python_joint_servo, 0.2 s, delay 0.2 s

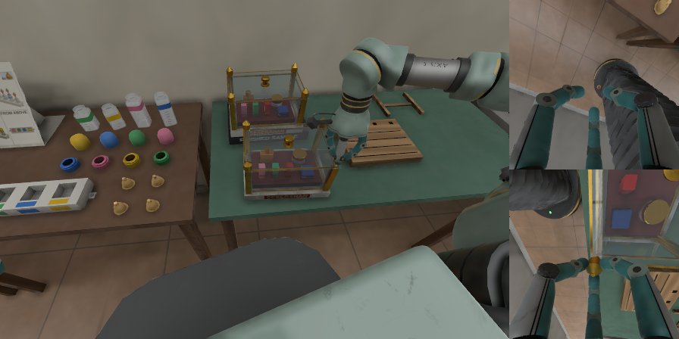R joints 99 69 -103 114 -121 110 -124, 386 -379 191, -13 -3 -99, 67 -74 -7, 19, tips 0 -18 146, 16 9 145, -14 8 146. L joints 121 78 -107 138 -114 116 -27, 299 344 273, 0 0 -100, 67 -74 0, 34, tips 0 25 146, 21 -13 147, -22 -13 147. Torso joints 409. Base. Camera 93 -26 638, 58 -21 -79, -34 -94 0
right.servo_j([1.735, 1.205, -1.804, 1.998, -2.104, 1.928, -2.157])
right.gripper.move(0.019)
right.move_thumb(0.000, -0.018, 0.146)
right.move_index(0.016, 0.009, 0.145)
right.move_middle(-0.014, 0.008, 0.146)
left.servo_j([2.115, 1.367, -1.861, 2.414, -1.994, 2.025, -0.466])
left.gripper.move(0.034)
left.move_thumb(0.000, 0.025, 0.146)
left.move_index(0.021, -0.013, 0.147)
left.move_middle(-0.022, -0.013, 0.147)
torso.move(0.409)
base.move(0.000, 0.000, 0.000)

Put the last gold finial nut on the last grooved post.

right.servo_j([1.701, 1.209, -1.804, 2.002, -2.115, 1.887, -2.126])
right.gripper.move(0.004)
right.move_thumb(0.000, -0.007, 0.141)
right.move_index(0.003, 0.002, 0.138)
right.move_middle(-0.002, 0.000, 0.139)
